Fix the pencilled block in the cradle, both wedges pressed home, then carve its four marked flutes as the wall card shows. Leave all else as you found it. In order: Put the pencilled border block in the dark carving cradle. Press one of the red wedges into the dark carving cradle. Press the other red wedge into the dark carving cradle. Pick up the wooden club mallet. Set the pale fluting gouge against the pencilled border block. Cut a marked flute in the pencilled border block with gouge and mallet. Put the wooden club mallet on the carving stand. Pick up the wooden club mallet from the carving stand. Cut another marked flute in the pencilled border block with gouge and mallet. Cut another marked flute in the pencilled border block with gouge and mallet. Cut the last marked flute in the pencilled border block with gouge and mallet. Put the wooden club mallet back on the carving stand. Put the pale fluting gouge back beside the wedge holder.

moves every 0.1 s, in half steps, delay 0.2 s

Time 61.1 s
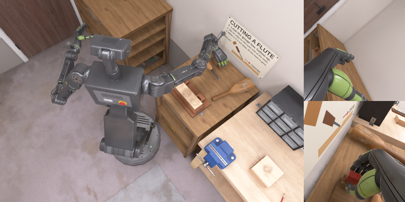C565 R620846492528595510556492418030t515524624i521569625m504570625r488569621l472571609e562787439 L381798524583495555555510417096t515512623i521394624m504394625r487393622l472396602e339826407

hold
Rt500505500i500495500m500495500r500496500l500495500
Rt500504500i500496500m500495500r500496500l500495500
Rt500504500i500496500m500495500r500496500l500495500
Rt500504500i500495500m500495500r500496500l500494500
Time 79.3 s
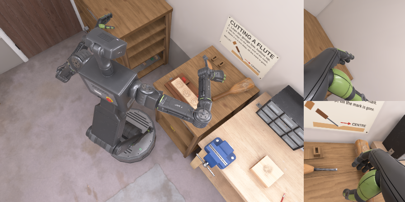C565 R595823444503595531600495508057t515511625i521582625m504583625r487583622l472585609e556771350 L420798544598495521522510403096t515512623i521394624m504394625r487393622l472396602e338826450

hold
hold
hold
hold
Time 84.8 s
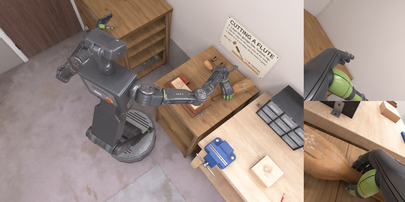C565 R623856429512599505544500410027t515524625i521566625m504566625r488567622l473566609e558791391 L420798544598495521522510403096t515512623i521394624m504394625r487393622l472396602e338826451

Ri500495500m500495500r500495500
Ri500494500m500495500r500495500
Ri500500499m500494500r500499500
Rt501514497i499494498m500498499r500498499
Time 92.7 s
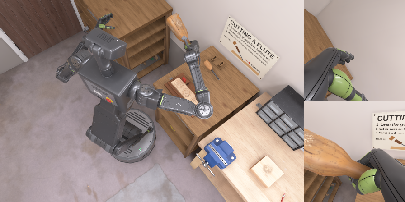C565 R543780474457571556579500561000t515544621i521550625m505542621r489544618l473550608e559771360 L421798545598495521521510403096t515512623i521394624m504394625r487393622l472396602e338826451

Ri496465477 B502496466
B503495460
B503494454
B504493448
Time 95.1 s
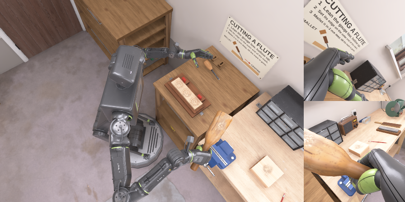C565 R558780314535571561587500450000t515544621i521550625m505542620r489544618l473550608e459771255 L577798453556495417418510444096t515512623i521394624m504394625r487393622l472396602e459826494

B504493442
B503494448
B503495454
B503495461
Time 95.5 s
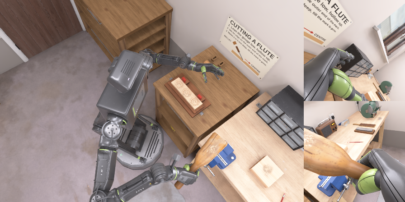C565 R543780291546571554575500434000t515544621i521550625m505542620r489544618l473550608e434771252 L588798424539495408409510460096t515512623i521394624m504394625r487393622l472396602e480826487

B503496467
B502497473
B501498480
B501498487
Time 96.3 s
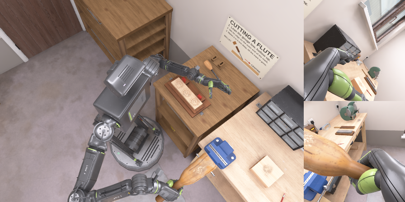C565 R526780274554571545564500423000t515544621i521550625m505542620r489544618l473550608e413771254 L593798398524495403404510476096t515512623i521394624m504394625r487393622l472396602e497826477

hold
hold
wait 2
L504496500503498494500
L511494499509496486500
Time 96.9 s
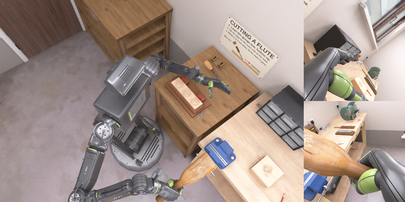C565 R527780274554571545564500423000t515544621i521550625m505542620r489544618l473550608e413771254 L593798398524495403404510476096t515512623i521394624m504394625r487393622l472396602e497826477

L519494497511494478500
L523490497516494471500
L527488492521494464500
L527484488525492454500
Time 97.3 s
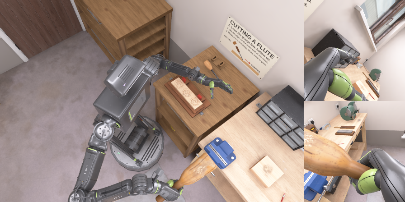C565 R527780274554571545564500423000t515544621i521550625m505542620r489544618l473550608e413771254 L595797397526497404406520474096t515512623i521394624m504394625r487393622l472396602e499826477

L525484482531494447500e548482501
L519484476536496440500e553478501
L513488470541500433500e556472504
L507494467546502425500e557466505
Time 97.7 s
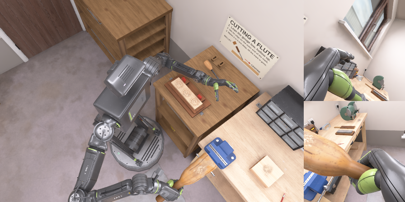C565 R527780274554571545564500423000t515544621i521550625m505542620r489544618l473550608e413771254 L602795394532506405419554476096t515512623i521394624m504394625r487393622l472396602e509822478

L498506467551508422500e557458505
L488522470557516420500e556452506
L484542479561522419500e552446508
L481562494566528421500e550442509
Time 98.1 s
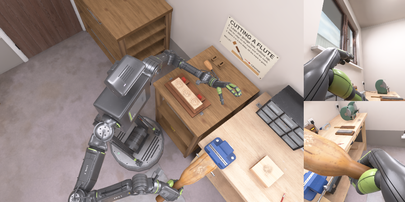C565 R527780274554571545564500423000t515544621i521550625m505542620r489544618l473550608e413771254 L604795387536518409461592503096t515512623i521394624m504394625r487393622l472396602e521815479

L482578517569534429500e542440511
L483594545574538435500e538436511
L488602579577540445500
L493602613578542456500
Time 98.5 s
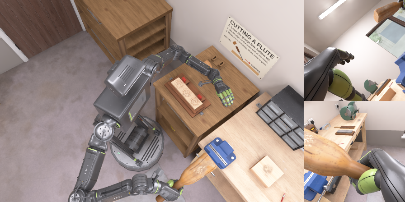C565 R527780274554571545564500423000t515544621i521550625m505542620r489544618l473550608e413771254 L601809386535540415521585548096t515512623i521394624m504394625r487393622l472396602e531803481

L494594642580540466500
L494578667579538478500
L491556682576532489500
L486534689570526499500
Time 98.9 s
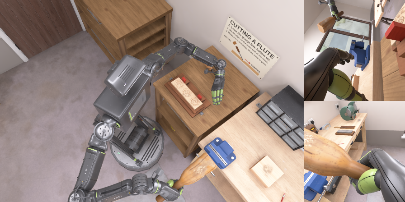C565 R527780274554571545564500423000t515544621i521550625m505542620r489544618l473550608e413770254 L600832409532571437563534570096t515512623i521394624m504394625r487393622l472396602e536789484

L477514685565520506500
L472498672559514512500
L468486651549510515500
L467478629542506514500
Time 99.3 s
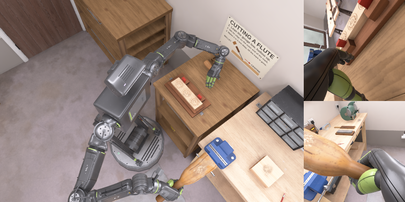C565 R527780274554571545564500423000t515544621i521550625m505542620r489544618l473550608e413770254 L597842451526593474578496563096t515512623i521394624m504394625r487393622l472396602e536779487

L469478598532504512500
L473480572524502510500
L482486542513500507500
L492492518506500503500
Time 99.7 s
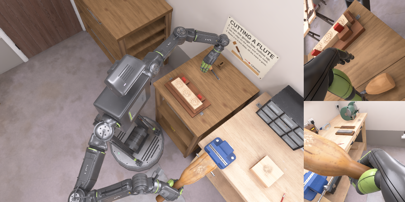C565 R527780274554571545564500423000t515544621i521550625m505542620r489544618l473550608e413771254 L591838481516599502582486555096t515512623i521394624m504394625r487393622l472396602e534773489

hold
hold
hold
hold
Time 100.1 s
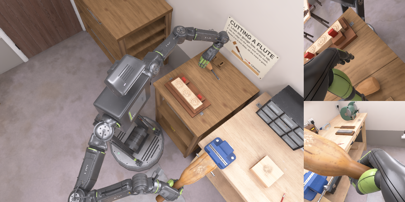C565 R527780274554571545564500423000t515544621i521550625m505542620r489544618l473550608e413771254 L589837487512599509583485554096t515512623i521394624m504394625r487393622l472396602e534772489

L495496498
hold
L495496498
hold
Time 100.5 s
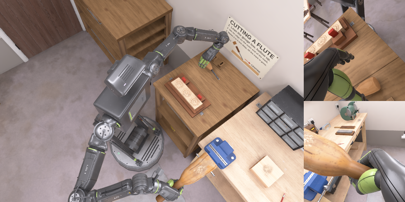C565 R527780274554571545564500423000t515544621i521550625m505542620r489544618l473550608e413771254 L589837486513599509583485554096t515512623i521394624m504394625r487393622l472396602e534772490

hold
Lt500499500i500501500m500501500r500501500l500501500
L499498503t500489501i500512501m500512500r500512500l500509505
L501500502t500488501i500514501r500512500l500508504
L505504502498502501500t500486501i500513500m500512500r500511500
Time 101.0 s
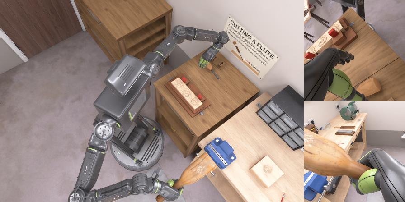C565 R527780274554571545564500423000t515544621i521550625m505542620r489544618l473550608e413771254 L589837486513599509583485554096t515512623i521395624m504394625r487393622l472396602e534771490

L509508504497502504500t500487500i500512500m500512500r500512500l501511503
L510510506497502504500t500490500i500505500m500511500r500511500l500506502
L512512505497504504500t500495500i500505500m500505500r500505500l500505501
L513514507497504504500t500496500i500503500r500503500l499501499
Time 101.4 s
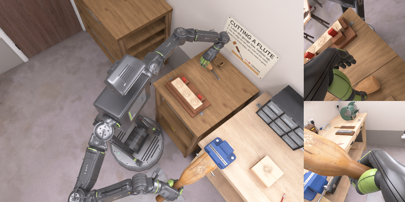C565 R527780274554571545564500423000t515544621i521550625m505542620r489544618l473550608e413771254 L590838487511599508583486553068t515495625i521413625m504410625r488410622l473409609e536775488

L514514504497504504500t501481498i500512499m500504499l499499499
L512512505497504504500t500493500i500504500m500503500l499498498
L508512502t500505500i500497500m500501500l499497499
L503514501501502502500
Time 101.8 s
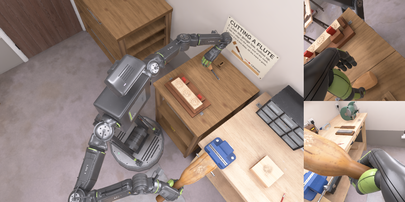C565 R527780274554571545564500423000t515544621i521550625m505542620r489544618l473550608e413771254 L594841488509600505585490551051t515484624i521421625m504417625r488416622l473418611e541782482

L501514502l500499499
L500514500500500500500
L498516501
L497518499
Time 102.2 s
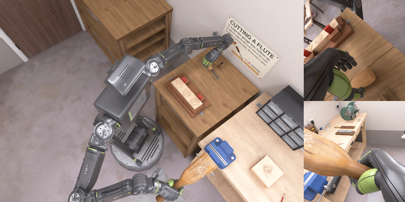C565 R527780274554571545564500423000t515544621i521550625m505542620r489544618l473550608e413771254 L595845488507600504586492550055t515488624i521418625m504418625r488417622l473416610e546784476

L496518500
L496518500
L497518499
L497516499
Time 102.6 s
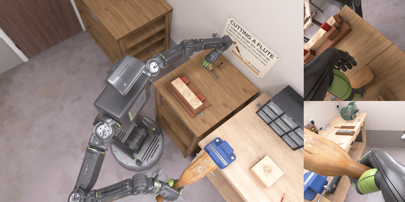C565 R527780274554571545564500423000t515544621i521550625m505542620r489544618l473550608e413771254 L595849489507600504586492550056t515489624i521418625m504418625r488417622l473415609e547786475

L497514499
L497510499
L497504499
L496500502
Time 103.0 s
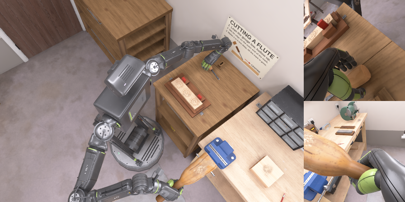C565 R527780274554571545564500423000t515544621i521550625m505542620r489544618l473550608e413771254 L595853489507600504586492550056t515489624i521418625m504418625r488417622l473415609e548788472

hold
hold
hold
hold
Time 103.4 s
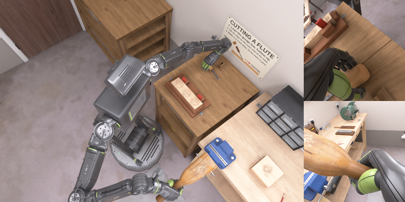C565 R527780274554571545564500423000t515544621i521550625m505542620r489544618l473550608e413771254 L595854489507600504586492550056t515489624i521418625m504418625r488417622l473415609e548788472

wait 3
L498496501t500494500i500505500m500505500r500505500l500505500
L499496503
Li500505500m500505500r500505500l500505500
Lt500496500i500505500m500505500r500505500l500505500
Lt500496500i500505500m500505500r500505500l500505500
Li500505500m500505500r500505500l500505500
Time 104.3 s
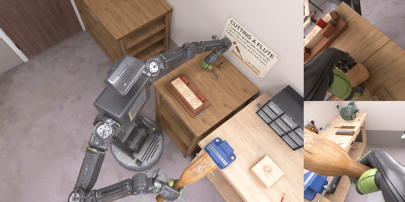C565 R527780274554571545564500423000t515544621i521550625m505542620r489544618l473550608e413771254 L596854489507600504586492550046t515483624i521423625m504423625r488422622l473421609e549788471

Lt500496500i500505500m500505500r500505500l500505500
Lt500501500i500499500m500505500r500505500l500505500
Lt499500500i500501500m499500500r500506500l500505500
L497494499t501483496i500509498m500503498r500504500l500503500
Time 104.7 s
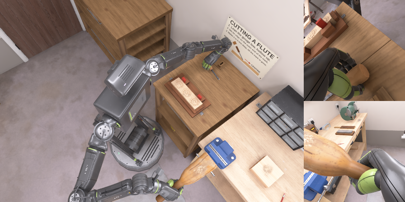C565 R527780274554571545564500423000t515544621i521550625m505542620r489544618l473550608e413771254 L596854489507600504586492550037t515481624i521428625m504429625r488428622l473427609e549788471

L497492499t503465489i499518495m500507497
L496484500t505456482i499523493m501511496r500507498
L496476500t504459483i499524492m501512496
L493466499503500496500t504459483i500526492m501513496r501508497l500501500
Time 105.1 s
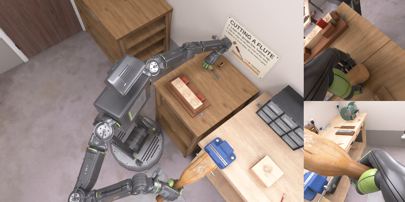C565 R527780274554571545564500423000t515544621i521550625m505542620r489544618l473550608e413771254 L596854489507600504586492550034t516478624i521429625m504430625r488432622l472432609e549788471

L488458495503500494500
L486448494504500491500r501507498
L484444491505500488500
L483446489505500488500
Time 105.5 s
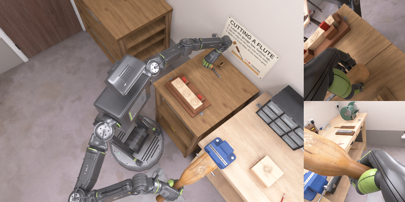C565 R527780274554571545564500423000t515544621i521550625m505541620r489544618l473550608e413770254 L595848489509599506586489550033t517477624i522429625m504430625r488434621l472432609e544785478

L484450488506500490500
L489462492503500494500t502458482
L493474495502500495500
L495486498
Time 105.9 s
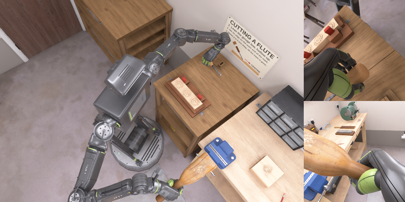C565 R527779274554571545564500423000t515544621i521550625m505541620r489544618l473550608e413771254 L592837487517598510585480549033t517477624i522429625m504431625r488434622l472433609e535774489

L496494500
hold
hold
hold
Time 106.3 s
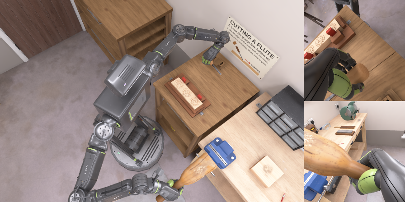C565 R527780274554571545564500423000t515544621i521550625m505541620r489544618l473550608e413771254 L591834486519598511584478549033t517477624i522429625m504430625r488434622l472433609e533770490

B500497505
B501491515
B501483526
Lt501458482 B502477535
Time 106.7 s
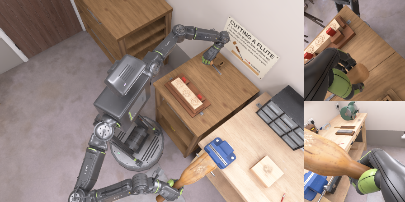C565 R527780274554571545564500423000t515544621i521550625m505541620r489544618l473550608e413771253 L591834487519598511584478549033t517477624i522429625m504430625r488434622l472433609e533770490

B503471544
B504465553
B504460562
B505457568
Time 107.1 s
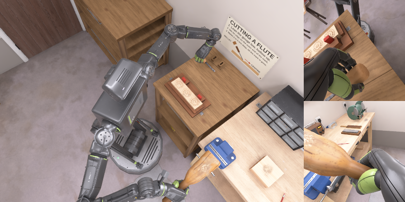C565 R534779274549571550571500430000t515544621i521550625m505541620r489544618l473550608e422770242 L576834491518598513579478557033t516477624i522429625m504430625r488434622l472433609e518769489

B506454573
B507451576
B507448580
B507447582
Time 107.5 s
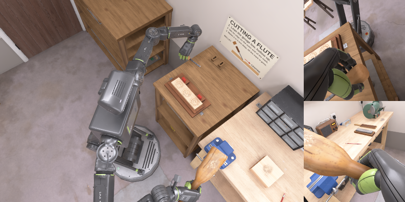C565 R547780275538571559584501445000t515544621i521550625m505541620r489544618l473550608e444771222 L545834497515598516566478572033t516477624i522429625m504430625r488434622l472433609e489770483

B507448580
B507449579
B507452576
B506454573
